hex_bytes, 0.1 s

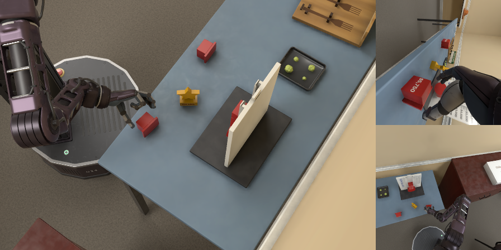R -174 1286 551, 59 60 -55, 68 -1 73, 70, tips 13 -2 105, 20 80 106, 5 81 105, -8 34 56, -18 33 50. Base. Camera 1360, -3 93 37, 100 3 0

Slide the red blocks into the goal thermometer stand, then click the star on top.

82580281880080080027780181A8008007E78008077E0800800800800800800800800800800
